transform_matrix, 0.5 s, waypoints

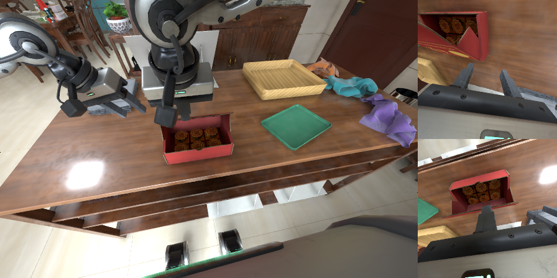R 376 -12 222, 31 -1 -95, 2 100 0, 0. L 473 139 181, 23 -35 -91, 26 92 -29, 60. Base. Head -12 50. Camera 115 -15 439, 63 -13 -77, -20 -98 0
right matrix: -0.950 0.018 0.310 0.376 0.017 1.000 -0.006 -0.012 -0.310 0.000 -0.951 0.222; gripper: 0.000
left matrix: -0.936 0.263 0.234 0.473 0.172 0.921 -0.349 0.139 -0.307 -0.286 -0.907 0.181; gripper: 0.060
base: 0.000 0.000 0.000
head: -0.202 0.878

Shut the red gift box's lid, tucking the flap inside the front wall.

right matrix: -0.950 0.018 0.312 0.361 0.016 1.000 -0.007 -0.012 -0.312 -0.002 -0.950 0.202
left matrix: -0.940 0.338 0.050 0.521 0.275 0.836 -0.474 0.033 -0.202 -0.432 -0.879 0.149; gripper: 0.101
head: -0.200 0.878
